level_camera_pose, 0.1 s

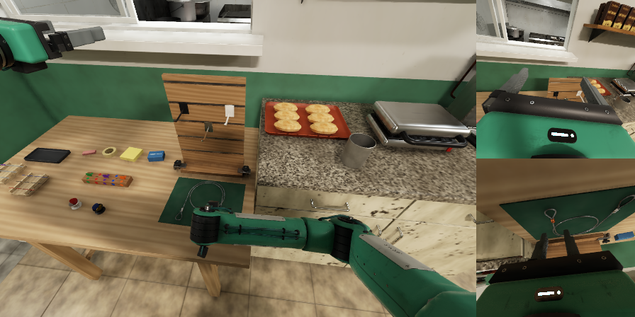R -73 619 382, 3 74 67, -100 0 5, 33. L -313 86 435, 30 7 95, 95 3 -30, 110. Camera 677, 0 69 72, 100 0 0
R482655346503574567400500505033 L422521359530507595595503470110

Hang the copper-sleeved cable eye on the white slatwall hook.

R482658348504574567400500506027
